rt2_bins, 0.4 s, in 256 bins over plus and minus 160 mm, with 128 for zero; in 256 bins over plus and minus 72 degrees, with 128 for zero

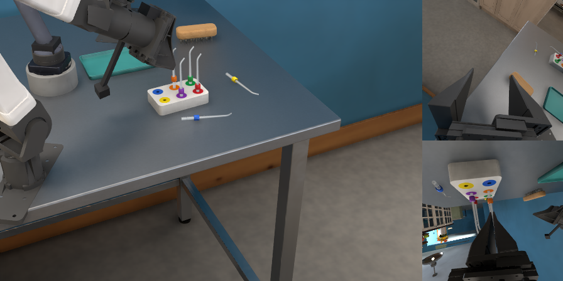R 255 -21 77, 57 62 -55, -74 67 -1, 3. L 302 359 122, 68 -42 -60, -49 -87 5, 75. Camera 480 -1009 644, -12 80 -60, 99 14 0

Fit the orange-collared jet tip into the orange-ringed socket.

0 128 128 121 129 128 128 255 128 128 128 128 128 128 0
